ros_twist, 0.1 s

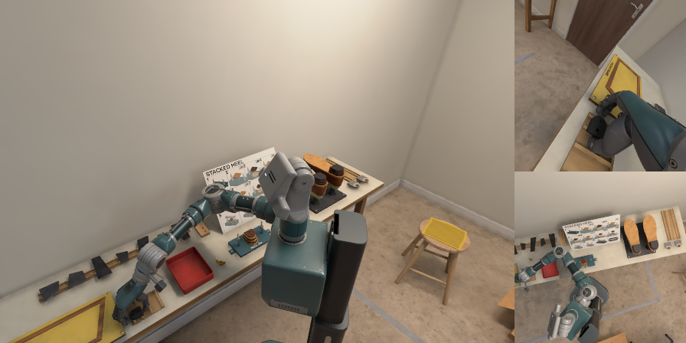R 540 145 19, 0 0 -100, 60 80 -1, 50, tips 15 14 124, 24 79 125, 6 80 126, -10 41 66, -21 39 60. Base. Camera 13 574 937, 20 -82 -53, -97 -25 1

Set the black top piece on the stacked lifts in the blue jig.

twist: {linear: {x: 0.000, y: 0.000, z: 0.000}, angular: {x: 0.00, y: 0.00, z: 0.00}}
gripper: {position: 0.040}
thumb: {thumb_x: 0.000, thumb_y: 0.000, thumb_z: 0.000}
index: {index_x: 0.000, index_y: 0.000, index_z: 0.000}
middle: {middle_x: 0.000, middle_y: 0.000, middle_z: 0.000}
ring: {ring_x: 0.000, ring_y: 0.000, ring_z: 0.000}
little: {little_x: 0.000, little_y: 0.000, little_z: 0.000}
cmd_vel: {linear: {x: 0.000, y: 0.000}, angular: {z: 0.00}}
